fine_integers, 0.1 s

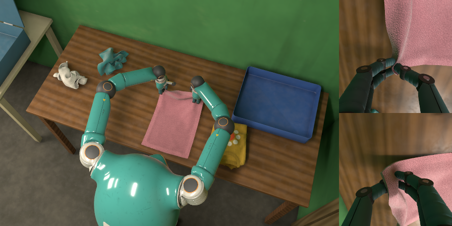R 641 -85 100, 19 0 -98, -98 0 -19, 0, tips 0 -6 143, 12 6 145, -12 7 145. L 637 126 96, 18 -1 -98, -98 0 -18, 0, tips 0 5 143, 12 -8 145, -12 -9 146. Base. Camera -292 -304 1775, 42 18 -89, 34 -94 -3
64122,-8452,10028,-21148,21240,-1987,0,0,-585,14273,1151,611,14484,-1151,721,14491,63726,12578,9624,-21281,21314,-1977,0,0,481,14254,1151,-829,14540,-1151,-853,14574,0,0,0

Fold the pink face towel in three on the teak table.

65414,-8510,8634,-21003,21091,-2279,0,0,1103,13339,1152,-769,13773,-1151,-647,13835,65019,12521,8229,-21135,21168,-2271,0,0,-1190,13333,1151,625,13821,-1151,861,13754,0,7,0
